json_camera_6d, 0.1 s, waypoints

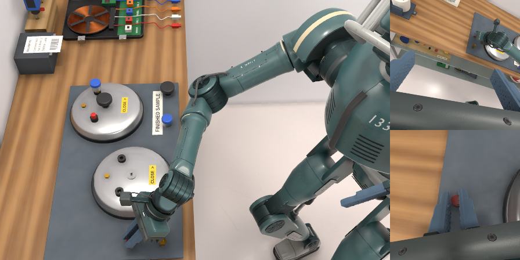R -158 264 1157, -56 66 49, -35 -73 58, 13. L 254 168 738, -74 38 55, -12 -88 46, 110. Base. Camera 1123, 0 -61 -80
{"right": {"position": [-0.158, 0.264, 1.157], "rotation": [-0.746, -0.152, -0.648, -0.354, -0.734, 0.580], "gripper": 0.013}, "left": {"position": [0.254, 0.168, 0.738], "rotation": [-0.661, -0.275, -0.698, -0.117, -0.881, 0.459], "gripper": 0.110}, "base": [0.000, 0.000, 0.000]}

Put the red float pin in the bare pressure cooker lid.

{"right": {"position": [-0.159, 0.263, 1.156], "rotation": [-0.746, -0.151, -0.649, -0.356, -0.733, 0.580], "gripper": 0.000}, "left": {"position": [0.254, 0.168, 0.738], "rotation": [-0.661, -0.275, -0.698, -0.117, -0.881, 0.458], "gripper": 0.110}, "base": [0.000, 0.000, 0.000]}
